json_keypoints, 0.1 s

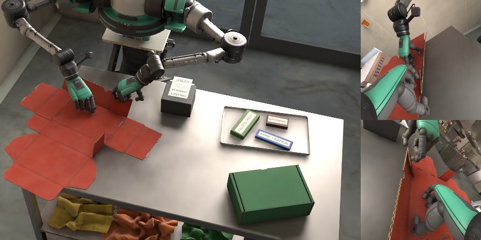R 495 -47 3, 1 1 -100, 58 81 1, 33, tips 17 14 110, 15 80 111, 6 44 75, -10 40 66, -21 39 59. L 455 116 53, 1 1 -100, -25 97 0, 33, tips 16 -13 109, 15 -80 110, 6 -44 74, -10 -40 66, -22 -39 59. Base. Camera 1795 602 1474, -67 -14 -73, -25 97 5
{"right": {"points": [493.9, -47.9, 122.8, 480.0, -68.6, 2.5, 510.8, -25.6, 3.1], "thumb": [16.7, 13.9, 109.6], "index": [15.2, 80.0, 110.9], "middle": [6.1, 43.6, 74.7], "ring": [-10.2, 40.0, 65.8], "little": [-21.5, 39.4, 59.4]}, "left": {"points": [453.9, 115.0, 172.6, 448.2, 141.6, 52.6, 461.4, 89.8, 52.5], "thumb": [15.6, -13.3, 109.4], "index": [15.2, -79.8, 110.5], "middle": [6.2, -43.6, 74.5], "ring": [-9.8, -40.3, 66.1], "little": [-21.6, -38.6, 59.3]}, "base": [0.0, 0.0, 0.000]}

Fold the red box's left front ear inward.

{"right": {"points": [493.8, -47.4, 109.1, 477.2, -69.9, -11.1, 510.5, -23.5, -10.8], "thumb": [18.7, 10.9, 112.6], "index": [15.2, 82.7, 112.4], "middle": [6.1, 43.6, 74.8], "ring": [-10.3, 40.0, 65.8], "little": [-21.2, 39.5, 59.3]}, "left": {"points": [468.8, 120.5, 172.2, 462.9, 147.1, 52.3, 476.0, 95.1, 52.1], "thumb": [15.5, -13.8, 109.4], "index": [14.9, -79.2, 110.2], "middle": [6.2, -43.6, 74.6], "ring": [-9.3, -40.4, 65.8], "little": [-21.5, -38.5, 59.3]}, "base": [0.0, 0.1, 0.000]}
